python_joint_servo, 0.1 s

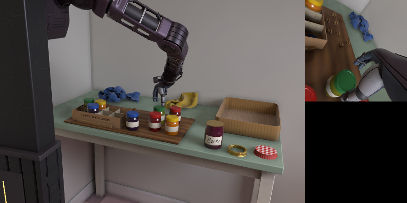R joints 38 59 -70 74 102 -27 -47, 477 -310 914, 1 0 -100, 78 62 0, 64, tips 13 1 105, 20 78 106, 5 78 105, -8 34 55, -18 33 50. Torso joints 862. Base. Camera -751 -594 1315, 92 24 -30, 26 -97 3
arm.servo_j([0.662, 1.023, -1.219, 1.285, 1.780, -0.472, -0.816])
arm.gripper.move(0.064)
arm.move_thumb(0.013, 0.001, 0.105)
arm.move_index(0.020, 0.078, 0.106)
arm.move_middle(0.005, 0.078, 0.105)
arm.move_ring(-0.008, 0.034, 0.055)
arm.move_little(-0.018, 0.033, 0.050)
torso.move(0.862)
base.move(0.000, 0.000, 0.000)

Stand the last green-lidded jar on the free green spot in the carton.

arm.servo_j([0.622, 0.969, -1.182, 1.196, 1.833, -0.473, -0.919])
arm.gripper.move(0.056)
arm.move_thumb(0.013, 0.005, 0.105)
arm.move_index(0.019, 0.074, 0.106)
arm.move_middle(0.005, 0.073, 0.105)
arm.move_little(-0.017, 0.033, 0.049)
